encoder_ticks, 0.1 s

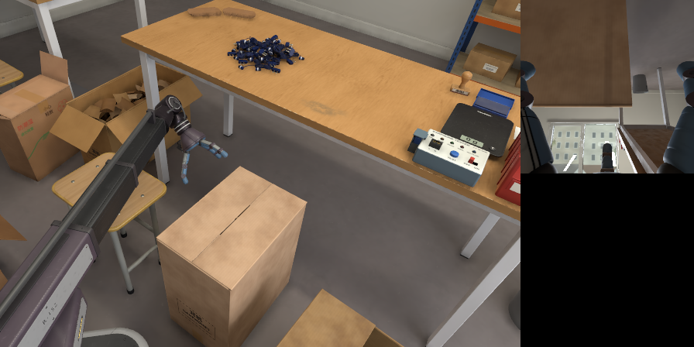R joints -68 212 212 -48 -108 45, 502 669 479, 54 -54 -64, 84 38 38, 142, tips 0 -103 132, 88 51 134, -88 51 134. Torso joints 157. Camera 431 -339 1392, 18 71 -68, 98 -17 7
1271,212,212,1505,822,2565,142,0,-103,132,88,51,134,-88,51,134,157

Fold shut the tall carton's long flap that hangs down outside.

done
